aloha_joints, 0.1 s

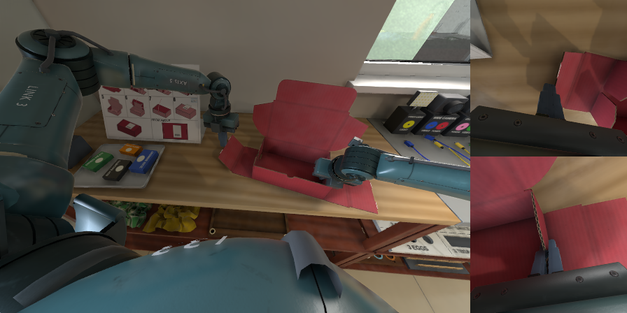R joints 91 39 -109 111 52 -66 84, 511 -141 18, 50 0 -86, 0 -100 0, 3. L joints 108 40 -121 91 -75 70 -137, 506 227 62, 0 -3 -100, -1 -100 3, 0. Torso joints 367. Base. Head 21 46. Camera 103 29 447, 65 24 -72, 35 -94 0
[1.890, 0.707, -2.113, 1.585, -1.302, 1.224, -2.389, 0.00, 1.580, 0.678, -1.897, 1.932, 0.909, -1.160, 1.471, 0.02, 0.367, 0.000, 0.000, 0.000, 0.360, 0.800]

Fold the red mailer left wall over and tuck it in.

[1.873, 0.704, -2.067, 1.583, -1.256, 1.196, -2.392, 0.01, 1.566, 0.678, -1.905, 1.923, 0.897, -1.144, 1.472, 0.00, 0.367, 0.000, 0.000, 0.000, 0.359, 0.800]
